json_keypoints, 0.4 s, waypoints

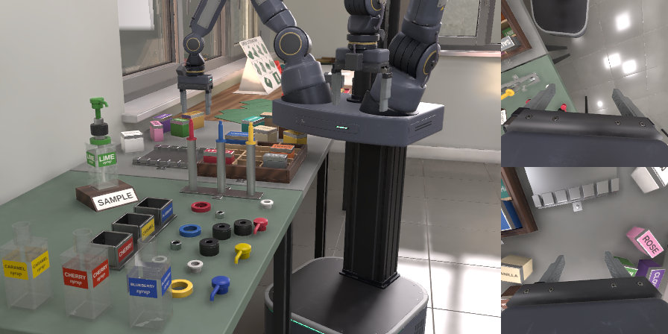R 206 -498 117, 0 0 -100, 34 -94 0, 77. L 409 237 259, 0 0 -100, 0 100 0, 110. Base. Camera 1537 862 495, -73 -62 -29, -64 77 0
{"right": {"points": [205.1, -498.9, 236.7, 188.8, -452.9, 116.8, 222.3, -544.0, 116.6]}, "left": {"points": [409.4, 237.3, 379.2, 409.1, 302.2, 259.1, 409.1, 172.2, 259.2]}, "base": [0.0, 0.0, 0.000]}

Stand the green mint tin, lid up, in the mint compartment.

{"right": {"points": [165.4, -627.0, 218.9, 164.2, -578.7, 98.8, 166.2, -675.7, 98.9]}, "left": {"points": [409.3, 236.9, 379.3, 409.1, 301.8, 259.3, 409.1, 171.8, 259.3]}, "base": [0.1, 0.3, 0.000]}
